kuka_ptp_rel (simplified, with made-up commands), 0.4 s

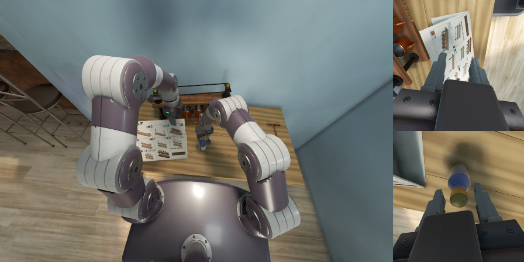R joints -26 46 36 71 0 20 0, 476 9 170, 11 5 -99, 44 -90 0, 52. L joints -5 12 25 97 0 45 -96, 438 154 389, 1 0 -100, -98 19 -1, 41. Torso joints 875. Base. Camera 13 8 957, 54 5 -84, 9 -100 0

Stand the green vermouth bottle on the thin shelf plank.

R: PTP_REL {A1 0.07, A2 -0.42, A3 -0.04, A4 0.29, A5 0.03, A6 0.27, A7 -0.10}
R: GRIP(14.7)
L: PTP_REL {A1 -0.25, A2 0.18, A3 0.03, A4 -0.10, A5 0.02, A6 -0.08, A7 -0.02}
